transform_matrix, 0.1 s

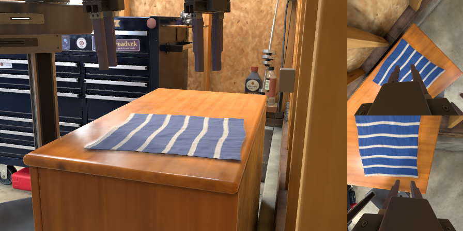R 560 186 905, 0 8 -100, 72 -70 -6, 30. L 676 348 905, 8 0 -100, 4 -100 0, 30. Camera 1293 -58 989, -85 46 -24, 47 88 1
right matrix: 0.699 0.715 -0.004 0.560 0.713 -0.696 0.084 0.186 0.057 -0.061 -0.996 0.905; gripper: 0.030
left matrix: 0.996 0.041 0.083 0.676 0.041 -0.999 0.003 0.348 0.083 0.000 -0.997 0.905; gripper: 0.030

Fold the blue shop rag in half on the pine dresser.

right matrix: 0.578 0.816 -0.008 0.525 0.812 -0.575 0.098 0.210 0.076 -0.063 -0.995 0.905
left matrix: 0.994 0.059 0.097 0.653 0.058 -0.998 0.013 0.383 0.098 -0.007 -0.995 0.904
